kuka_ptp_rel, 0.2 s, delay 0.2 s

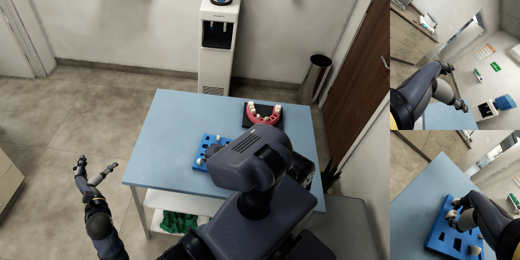R joints -9 14 7 128 33 -77 -30, 431 -232 899, 17 -3 -98, 82 56 13, 13, tips 15 28 124, 15 67 125, 6 44 74, -10 40 66, -22 39 60. L joints 11 18 15 139 40 -66 87, 510 218 1228, 58 -81 -5, -81 -58 5, 96, tips 15 12 123, 21 -106 124, 4 -106 125, -13 -107 122, -28 -104 102. Torso joints 765. Base. Camera -101 321 1997, 50 -43 -75, -64 -77 1

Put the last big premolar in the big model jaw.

R: PTP_REL {A1 0.47, A2 0.23, A3 0.12, A4 0.73, A5 0.15, A6 -1.05, A7 0.61}
R: GRIP(0.0)
R: SET_thumb({thumb_x 1.0, thumb_y 10.9, thumb_z -3.0})
R: SET_index({index_x 1.1, index_y -9.3, index_z -2.9})
R: SET_middle({middle_x 0.1, middle_y -0.1, middle_z -3.2})
R: SET_ring({ring_x 0.0, ring_y -0.1, ring_z -3.0})
R: SET_little({little_x 0.2, little_y -0.7, little_z -2.7})
